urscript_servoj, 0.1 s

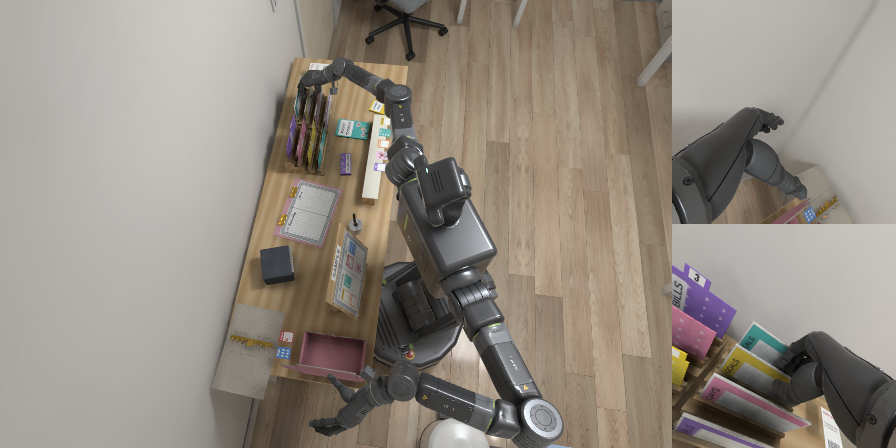R joints 125 117 -123 47 126 -43 -62, 152 -856 147, 24 -12 -96, 86 -44 27, 18, tips 15 30 124, 21 63 125, 4 63 125, -12 64 122, -28 66 109. L joints 0 105 17 129 61 -52 129, 462 322 466, 62 -53 -58, -64 -77 2, 96, tips 15 12 123, 21 -106 124, 4 -106 125, -13 -107 122, -28 -104 102. Torso joints 376. Base. Camera 385 420 1705, -8 -40 -91, -94 33 -6
servoj([2.1734, 2.0491, -2.1476, 0.8170, 2.1968, -0.7448, -1.0865]) # right
rq_move(207) # right
set_thumb([0.015, 0.030, 0.124]) # right
set_index([0.021, 0.063, 0.125]) # right
set_middle([0.004, 0.063, 0.125]) # right
set_ring([-0.012, 0.064, 0.122]) # right
set_little([-0.028, 0.066, 0.109]) # right
servoj([-0.0086, 1.8309, 0.2888, 2.2430, 1.0704, -0.9080, 2.2474]) # left
rq_move(0) # left
set_thumb([0.015, 0.012, 0.123]) # left
set_index([0.021, -0.106, 0.124]) # left
set_middle([0.004, -0.106, 0.125]) # left
set_ring([-0.013, -0.107, 0.122]) # left
set_little([-0.028, -0.104, 0.102]) # left
set_torso([0.376])
set_base([0.000, 0.000, 0.0000])

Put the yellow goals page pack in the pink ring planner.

servoj([2.1960, 2.0503, -2.1669, 0.8059, 2.1988, -0.7445, -1.0991]) # right
rq_move(231) # right
set_thumb([0.015, 0.034, 0.125]) # right
set_index([0.021, 0.059, 0.126]) # right
set_middle([0.004, 0.059, 0.125]) # right
set_ring([-0.012, 0.058, 0.122]) # right
set_little([-0.028, 0.061, 0.109]) # right
set_base([0.000, 0.000, -0.0001])
